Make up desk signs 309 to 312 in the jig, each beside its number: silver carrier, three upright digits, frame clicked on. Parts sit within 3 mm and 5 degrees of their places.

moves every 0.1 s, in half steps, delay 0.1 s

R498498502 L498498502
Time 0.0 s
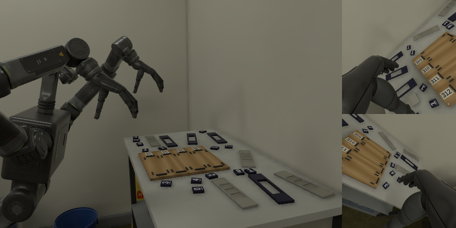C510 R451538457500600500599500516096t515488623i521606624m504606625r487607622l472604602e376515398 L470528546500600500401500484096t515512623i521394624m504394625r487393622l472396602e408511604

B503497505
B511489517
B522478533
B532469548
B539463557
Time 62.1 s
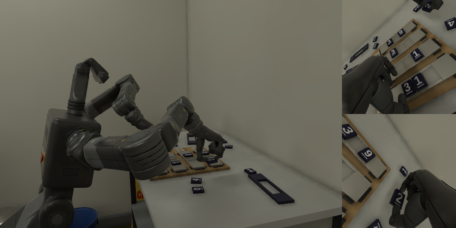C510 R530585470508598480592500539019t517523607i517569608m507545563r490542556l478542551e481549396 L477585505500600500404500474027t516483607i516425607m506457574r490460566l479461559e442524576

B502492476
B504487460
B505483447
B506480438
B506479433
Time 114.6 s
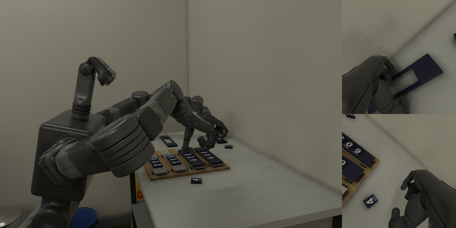C510 R518571454500600499596500529027t516517607i516575608m507544574r490541566l479539559e473537372 L556601592500600500401500484031t516485608i516421609m506457574r490460566l479461559e454547603

L496496498500500500500t500496500i500504500m500500499r500500499l500500499
L498496498t500492499i501509498m500500497r500500497l500500497
Lt501489499i502512497
Lm500500497r500500497l501500497
L498488498t501487497i502513496m500500497r500500497
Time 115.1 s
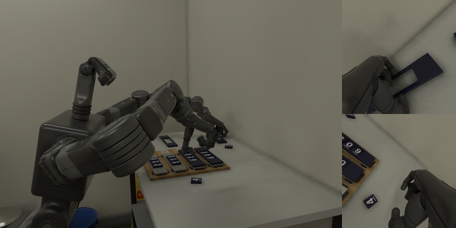C510 R518571454500600499596500529027t516517607i516575608m507544574r490541566l479539559e472537372 L556601592500600500401500484028t515483607i516423608m506456572r490460563l479461557e454546603

L496472498t501487496m500500497l501499498
L493454490m500500497r500500497l500500498
L484440475m500500497l500500498
L465444448500498500500m500500497r500499497l500500498
L445458414500496500500
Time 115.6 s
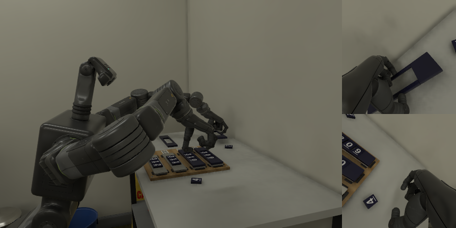C510 R518571454500600499596500529027t516517607i516575608m507544574r490541566l479539559e472537372 L554594590500600500401500484027t516482607i516423608m506456567r490460559l479460554e452544603

L429478389m500500497l500499499e474468504
L421490379500496500500m500499498r499499499l500499499e484468497
L420496375500496502500e493470492
L420500375500494502500e505472484
L422498373i502513495m500499499r500499499l500499499e514466475
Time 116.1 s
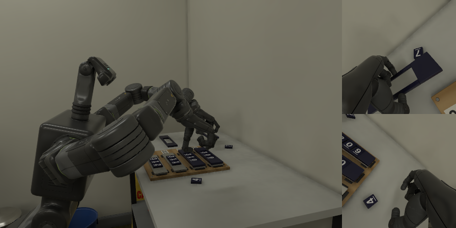C510 R518571454500600499596500529027t516517607i516575608m507544574r490541566l479539559e473537372 L538588564501600500402501481028t516482607i516423608m506456563r490459557l478459552e447536604

L422498373500496500500
L420498375500496502500
L420498375500496502500e538456444
L420498375498496502500e542450428
L422500375498494500500e547450417
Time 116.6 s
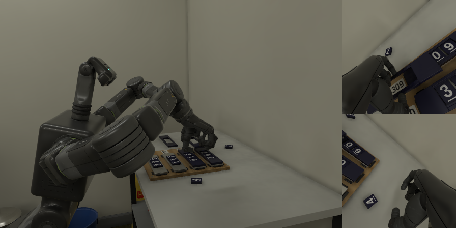C510 R518571454500600499596500529027t516517607i516575608m507544574r490541566l479539559e473537372 L518588533500600500403501477028t516482607i516423608m506455562r490458556l478458551e452527594

L423504379e548454407
L427510383500496502500
L440512406500496502500
L460510439
L478506471
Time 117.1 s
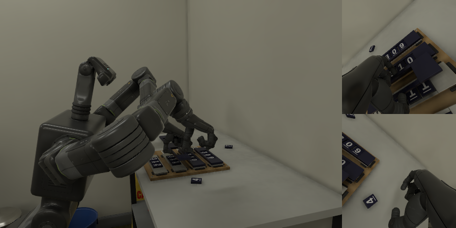C510 R518571454500600499596500529027t516517607i516575608m507544574r490541566l479539559e473537372 L500590504500600501404500473028t516482607i516423608m506455562r490458556l478458551e463516571

L491502491
hold
hold
hold
hold
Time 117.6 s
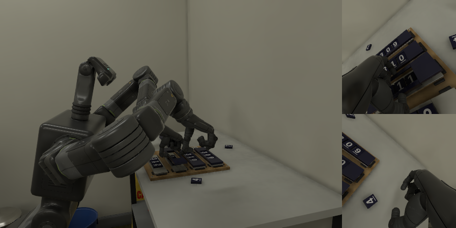C510 R518571454500600499596500529027t516517607i516575608m507544574r490541566l479539559e473537372 L497591500500600500404500473028t516482607i516423608m506455562r490458556l478458551e465515567

hold
hold
L498498504
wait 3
L498506502
L498514504
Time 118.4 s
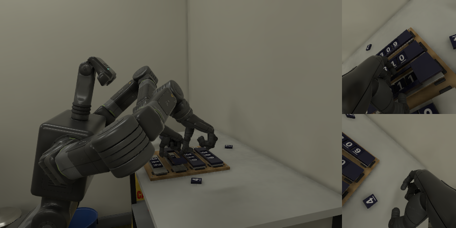C510 R518571454500600499596500529027t516517607i516575608m507544574r490541566l479539559e473537372 L497591500500600500404500473028t516482607i516423608m506455562r490458556l478458551e465515567

L496516504
L496514502
L498510500
L498506500
hold
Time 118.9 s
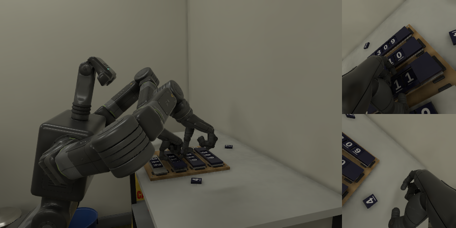C510 R518571454500600499596500529027t516517607i516575608m507544574r490541566l479539559e473537372 L497595500500600500404500473028t516482607i516423608m506455562r490458556l478458551e467517567

L498498502
hold
hold
Lt500494499i501507498
L498496502t499500500i500501500
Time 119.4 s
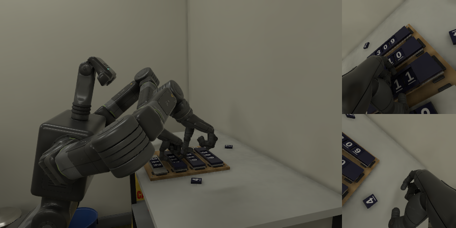C510 R518571454500600499596500529027t516517607i516575608m507544574r490541566l479539559e473537372 L497595500500600500404500473028t516482607i516423608m506455562r490458556l478458551e467517567

L498492502t500501500i500499500
L498488502t500501500i500499501
L498484500t500502501i500498502
L498482500t499503503i499498504e490488501
L498486502t499504503i499498504
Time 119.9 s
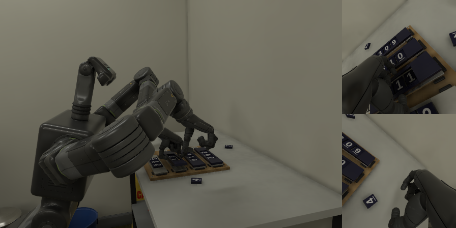C510 R518571454500600499596500529027t516517607i516575608m507544574r490541566l479539559e473537372 L497593500500600500404500473033t516484608i516420610m506455562r490458556l478458551e466517567

Lt499503503i499499502m500501505r500502503l500501501
L498498502t500501501m500501506r500502506l501502505
Li500501499m500500506l500501504
Lm500500506l501502504
L498498506t501495495i502505495m500501506r500500505l501501505
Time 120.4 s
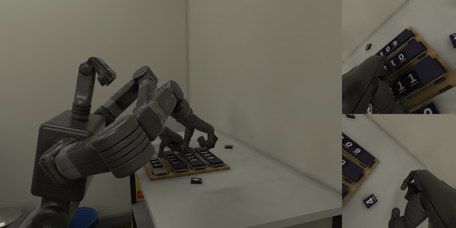C510 R518571454500600499596500529027t516517607i516575608m507544574r490541566l479539559e473537372 L497592500500600500404500473036t515487611i515419612m506455569r490460561l478460555e465515567

L497496512t501489496i502510496
L497496514t501492498i501503499
Lt500497498i500504498m500500499r500499500l500499500
Lt500501499i500503499m500500501r500500501l500499500
L500502502t500499499i500505499m500500501r500500501l500500501
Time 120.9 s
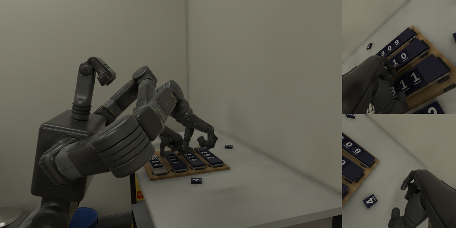C510 R518571454500600499596500529027t516517607i516575608m507544574r490541566l479539559e473537372 L497592502500600500404500473022t516479606i516427608m506457574r490459566l479461559e464516569

Lt500498500i500503500l500501500
L498502502t500497500
Li500503499m500500499r500500499l500500499
L498502500t501494499i501507498m500500497r500500497l500499498
L498508500t501500500i500501500m500500499r500500499l501500500
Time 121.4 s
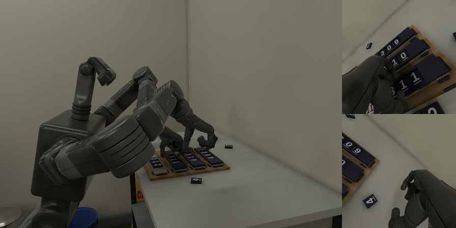C510 R518571454500600499596500529027t516517607i516575608m507544574r490541566l479539559e473537372 L497592502500600500404500473017t516476606i517432607m506457574r490460566l479461559e464516569

L498516502t500501500i499497501m500500501r500500501l500500501
L496518502i499496501
L496520502
L496524502i499497502
L496528504500500502500t500501503
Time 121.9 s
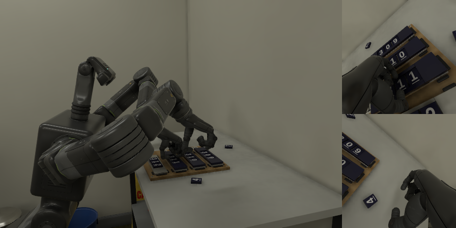C510 R518570454500600500596500529027t516517607i516575608m507544574r490541566l479539559e473537372 L497594502501600500404501472015t517475604i517432605m506457574r490460566l478461560e466517569

L496528504t500502503
Lt501499502i500501502m500500499r500500499l501500499
Lt501497501i501504500m500500497r500500497l501500497
Lt501495501i501505500
Lm500500497r500500497l501500497
L496522504t500497502i500504501m500500497
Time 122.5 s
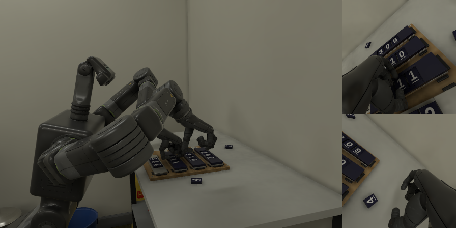C510 R518571454500600499596500529027t516517607i516575608m507544574r490541566l479539559e473537373 L497595502501600499404501472013t517472603i518432605m506457572r490460564l479461557e466518569

L496510504t500502505i499500504m500500499l501500500
L496494504t499509507i498492507m500500503r500500502l500500502
L496484504t497515508i498487507m500500505
L496478504t496515507i497483507r500500502l500500502
L495480510t496514505i498484505r500500502l500500502
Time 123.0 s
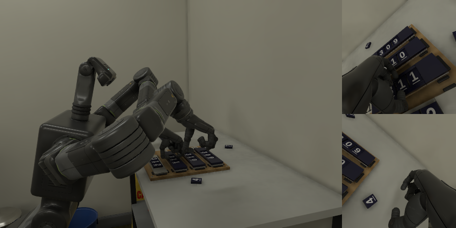C510 R519571454500600500596500529027t516517607i516575608m507544574r490541566l479539559e473537372 L497593502500600500404500472021t516479609i516428610m506457573r490460564l479461557e465517570

L495482522t500506502i500494502e481492521
L493484554t502502500i501500500e465500552
L491482586t502499499i500503499e447514585
L489486616i500502500e427534616
L488492633e408552627
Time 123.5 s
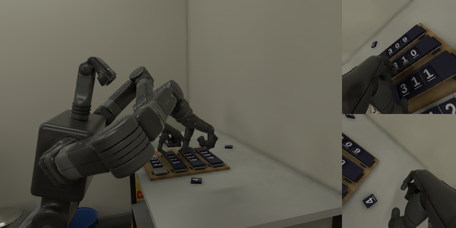C510 R518571454500600500596500529027t516517607i516575608m507544574r490541566l479539559e473537372 L496589512500600500404500472039t515490613i515416614m506457574r490460566l479461559e458517580

L485496641e398578628
L485498641e392604622
L487498641e383612603
L487500641
L487502641
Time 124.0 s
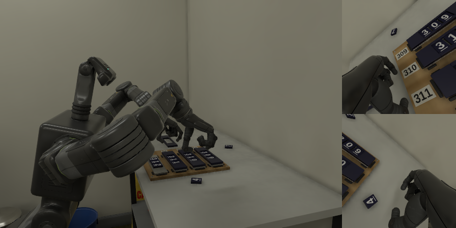C510 R518570454500600499596500529027t516517607i516575608m507544574r490541566l479539559e473537372 L493588547500600499404500473038t515490613i515417614m506457574r490460566l479461559e432538611

L485506639
L488514626
L490522602
L494522566
L496516534
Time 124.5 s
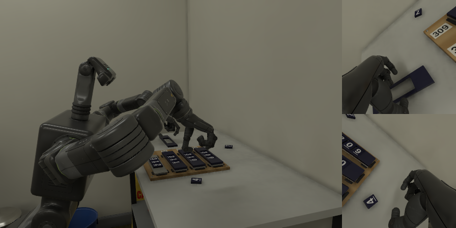C510 R518570455500600499596500529027t516517607i516575608m507544574r490541566l479539559e473537372 L490591579500600499404500472038t515490613i515417614m506457574r490460566l479461559e406563620

L497508510
hold
hold
L498498498
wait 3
L498496496
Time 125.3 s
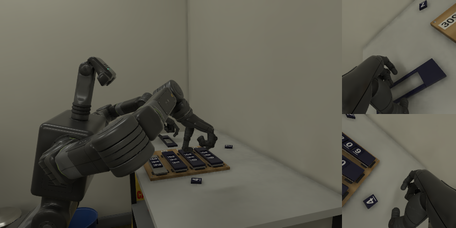C510 R518571454500600499596500529027t516517607i516575608m507544574r490541566l479539559e473537372 L490594584500600500404500472038t515490613i515417614m506457574r490460566l479461559e402566619

hold
hold
hold
L500514496
L500530496500502500500
L498534498
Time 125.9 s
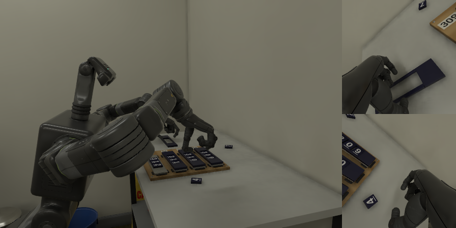C510 R518571454500600499596500529027t516517607i516575608m507544574r490541566l479539559e473537372 L490595584500600500404500473038t515490613i515417614m506457574r490460566l479461559e402566619

L498524498
hold
L498504498
hold
Lt501499501
hold
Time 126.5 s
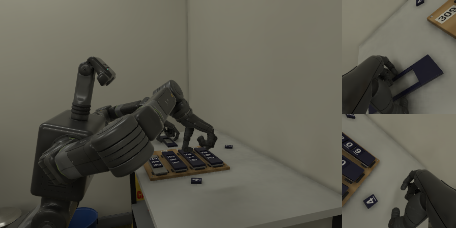C510 R518571454500600499596500529027t516517607i516575608m507544574r490541566l479539559e473537373 L490599583500600500404500473038t514490613i515417614m506457574r490460566l479461559e401568619

Lt502494494i501505493
L498506498
L498506498i501504495
Lt499500500i499500500
Lt499496500i500504500m500500499r500500499l500500499
Lt500492499i501509499m500500497r500500497l500500497
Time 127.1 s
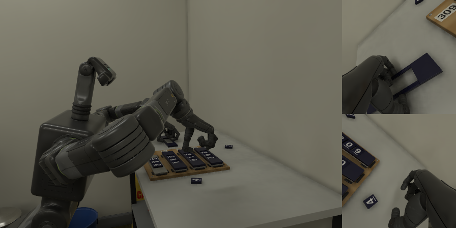C510 R518571455500600499596500529027t516517607i516575608m507544574r490541566l479539559e473537372 L490601583500600500404500473030t516484607i516422608m506457574r490460566l479461559e401568619

Lt501488498i501511497
L500498500m500500497r500500497l501500497
L498480500t502488497i502511496m500500497r500500497
L498450500m500500497r500500497l501499498
L498426498m500500497r500500497l500499498
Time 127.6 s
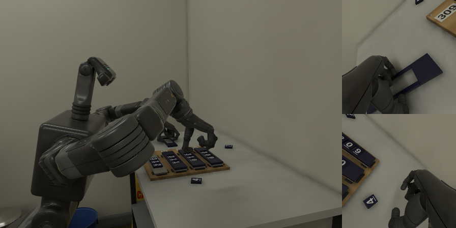C510 R518571455500600499596500529027t516517607i516575608m507544574r490541566l479539559e473537372 L490600584500600500404500473028t516483608i516423608m506456570r490460562l479461555e401568619

L498424498t500489497m500500497r500500497l500500498
L498442498m500500497l500500498
L498470498
Lm500500497r499499498l500499499
hold
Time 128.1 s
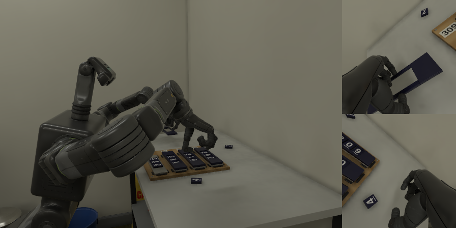C510 R518571454500600499596500529027t516517607i516575608m507544574r490541566l479539559e473537372 L490586583500600500404500473028t516483607i516423608m506456565r491460558l479460552e405564620

hold
Lm500499499r500498499l500499499 B498497500
B492488500
R496498496502500500500 B485476500
L495490490 B478464500
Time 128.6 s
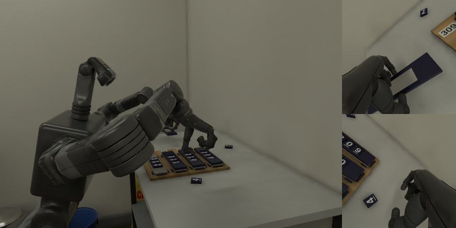C510 R518571454500600499596501529027t516517607i516575608m507544574r490541566l479539559e471537370 L489586582500600499404499473028t516483607i516423608m506456563r490458556l478458551e404563617

B472455500
B469451500
B469451500
B471454501
B476462501
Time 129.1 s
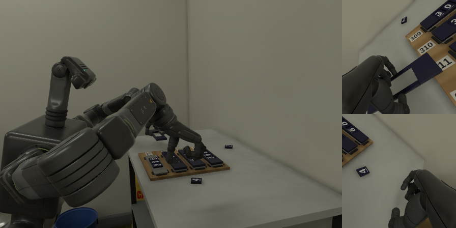C510 R504570427500600500596500529027t516517607i516575608m507544574r490541566l479539559e459537345 L476585556500600500404500473028t516483607i516423608m506455563r490458556l478458551e391563593

B483472500
B491485499
L503504508500500500500
hold
hold
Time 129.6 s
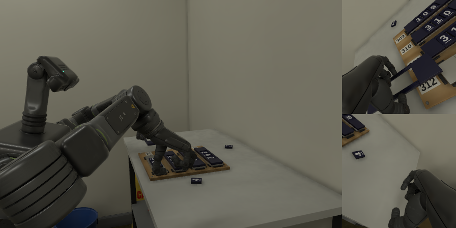C510 R498571414500600500596500529027t516517607i516575608m507544574r490541566l479539559e453537332 L469585543500600500404500473028t516483607i516423608m506455563r490458556l478458551e384563579

hold
hold
hold
L498496498
hold
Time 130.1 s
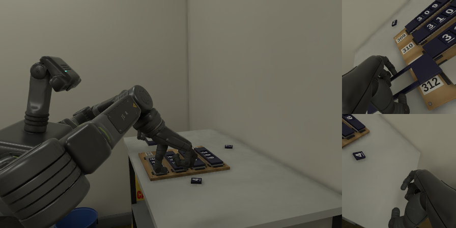C510 R498571415500600500596500529027t516517607i516575608m507544574r490541566l479539559e452537332 L470586544500600500404500473028t516483607i516423608m506455563r490458556l478458551e385563580

hold
hold
L501498484
L504498462
L513500423
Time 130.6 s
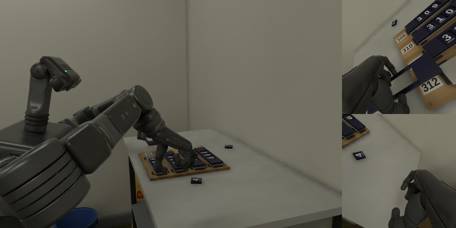C510 R498571415500600500596500529027t516517607i516575608m507544574r490541566l479539559e453537332 L470586543500600500404500473028t516483607i516423608m506455563r490458556l478458551e385563580

L521502387
L526506363e610410475
L527510355
L525512359
L522516369
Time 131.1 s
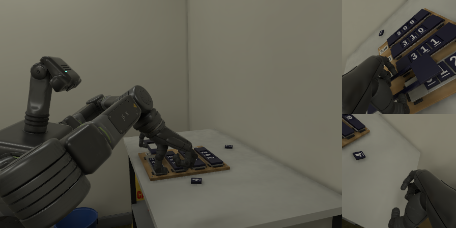C510 R498571415500600500596500529027t516517607i516575608m507544574r490541566l479539559e453538332 L476587516500600501404500473028t516483607i516423608m506455563r490458556l478458551e407545575

L516514405
L510510442e552472461
L501504478
L498500494
hold
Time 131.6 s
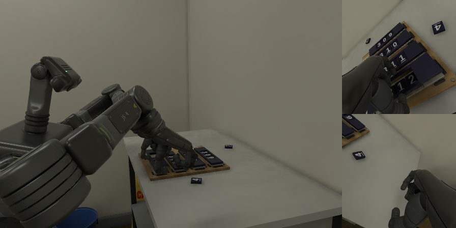C510 R498571414500600500596500529027t516517607i516575608m507544574r490541566l479539559e452537332 L479591495500600500404500473028t516483607i516423608m506455563r490458556l478458551e427534562

hold
hold
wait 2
L498498502
hold
hold
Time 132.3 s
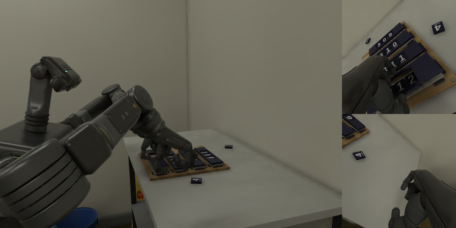C510 R498571414500600500596500529027t516517607i516575608m507544574r490541566l479539559e453537332 L479591495500600500404500473028t516483607i516423608m506455563r490458556l478458551e427535562

hold
L498506502
L496514504
L496516504502502500500
L496514502
L498510500500500500500
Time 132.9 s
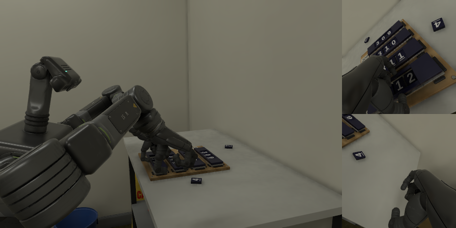C510 R498571415500600500596500529027t516517607i516575608m507544574r490541566l479539559e453537332 L479594496500600501403500474028t516483607i516423608m506455563r490458556l478458551e427536563

L498506500
hold
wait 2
Lt500494499i500506498
L498496500t501500500i500501500
L498492500t500501500i500499500
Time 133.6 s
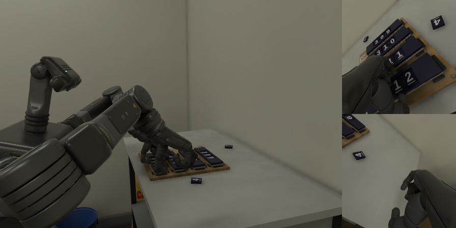C510 R498571415500600500596500529027t516517607i516575608m507544574r490541566l479539559e453537332 L479595496500600500404500474029t516483607i516423608m506455563r490458556l478458551e428537563

L498488500t499502500i500499500
L498484500t499502501i500498502
L498482500t499503502i500498503
L498486500t499503504i499498504m500500501r500500501l500500501
Lm500501506r500500503l500501504
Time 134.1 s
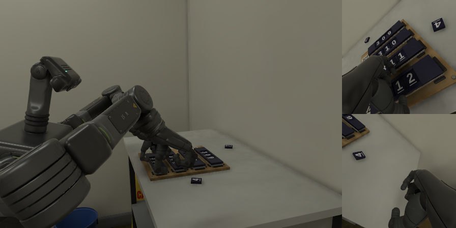C510 R498571415500600500596500529027t516517607i516575608m507544574r490541566l479539559e453537332 L479593496500600500404500474034t516486609i516420610m506455563r490458556l478458551e427536563

Lt500501501m500502507r500501503l500501503
Lm500501507r500502507l501502505
Lm500500505l500501503
L498498502t500494495i501505495m500499504r500501506l501501505
L497496510t501488495i502511495r500500503
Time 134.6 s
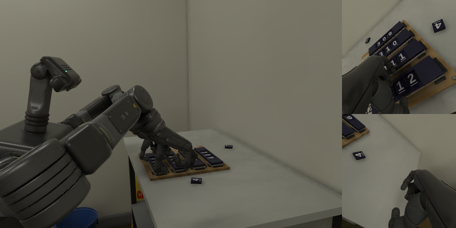C510 R498571415500600500596500529027t516517607i516575608m507544574r490541566l479539559e453537332 L479592496500600500404500474035t516488611i515419612m506457572r490460563l478460557e427536563

L497496512t501492498i501503499
Lt501496498i501503498r500500499l500500499
Lt500502499i500503499r499500500l500501500
L498500500t500499499i500505499r499500500l500500501
Lr500500501l500500501
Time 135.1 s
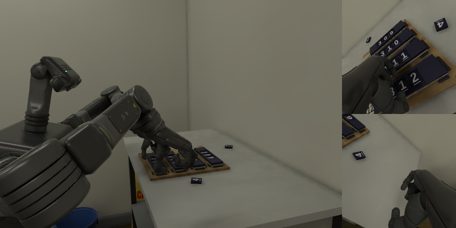C510 R498571415500600500596500529027t516517607i516575608m507544574r490541566l479539559e453537332 L479592497500600500404500474022t517479606i517427607m506456574r490460566l479461559e425537564

L498500500
L498502500i500501500
L498504500t500496499i501505498m500500499r500500498l501500498
L498508500t500499500i500500501m500500501r500500499l501500500
L498512500t500498500i500502500m500501500l501500500
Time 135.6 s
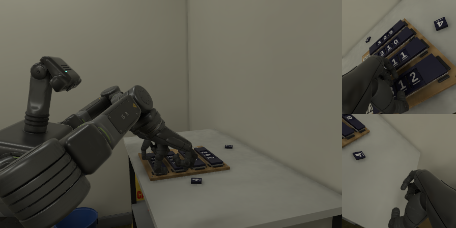C510 R498571415500600500596500529027t516517607i516575608m507544574r490541566l479539559e453537332 L479593497500600500404500474017t517476606i517432607m506456574r490460566l479461559e426537564

L498518500t500500501i499498501m500500501r500500501l500500501
L496520500i500498501
L496524500i499497501
L496528500t501502502
Li499498502
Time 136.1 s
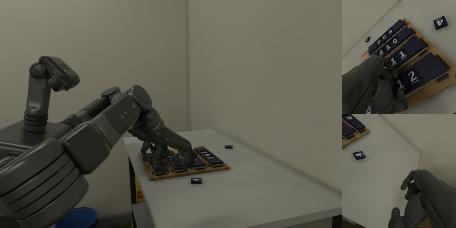C510 R498571414500600500596500529027t516517607i516575608m507544574r490541566l479539559e453537332 L479594497501600500404501473015t516474605i517432606m506456574r490460566l479461560e426538565

Li499498503
Lt501501502i500499502
Lt501499502i500501502m500500498r500500498l500500499
Lt501496501i500504500m500500497r500500497l501500497
Lt501495501r500500498l501500498
L498510500t501499502i500502501e500492498
L496494502t500505503i499496502m500500501r500500501l500500501e494488500
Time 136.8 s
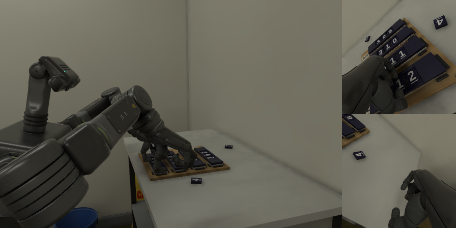C510 R498571414500600500596500529027t516517607i516575608m507544574r490541566l479539559e453538332 L479595497501600500404501473013t516472603i518432605m506456572r490460564l479461558e426539565

L496482500t499510503i499492502m500500503r500500502l500500502
L498474502t499511502i499491502
L499470510t500506501
L503470524
L509458555
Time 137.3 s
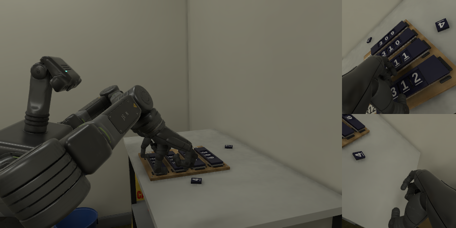C510 R498571414500600500596500529027t516517607i516575608m507544574r490541566l479539559e452537332 L479590499500600500404500474028t516483607i516424607m506456574r490460566l479461559e424536565

L517444585
L523436610
L525438620i500501500e432534534
L525442618e442526524
L520452603e459520516
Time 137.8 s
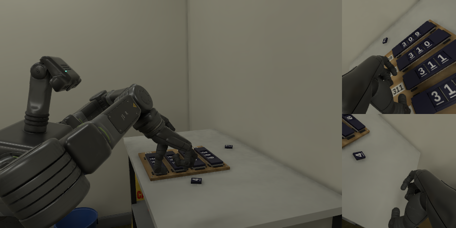C510 R498571415500600500596500529027t516517607i516575608m507544574r490541566l479539559e452537332 L484576523500600500404500473028t516483607i516424608m506456574r490460566l479461559e409543573

L514466571
L508480539
L503490514
hold
hold
